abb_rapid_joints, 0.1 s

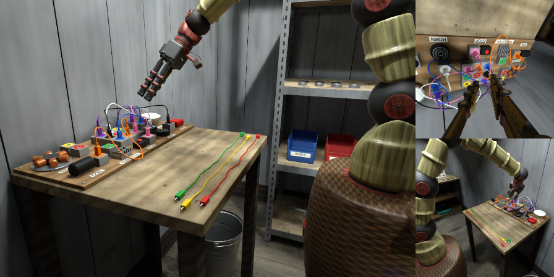R joints 13 19 7 98 49 46 -53, 713 0 170, 42 46 -78, -23 89 40, 25. Torso joints 84. Base. Camera 191 737 310, 37 -87 -31, -92 -39 0
MoveAbsJ [12.8,19.1,7.4,97.5,48.8,45.9,-52.5], vmax, fine, tool0;
g_MoveTo 24.8;
Set_torso [83.7];
Set_base [0.0,0.0,0.0];

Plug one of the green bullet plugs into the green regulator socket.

MoveAbsJ [10.7,16.5,7.4,101.2,47.7,46.2,-41.2], vmax, fine, tool0;
Set_base [-0.1,0.0,0.0];
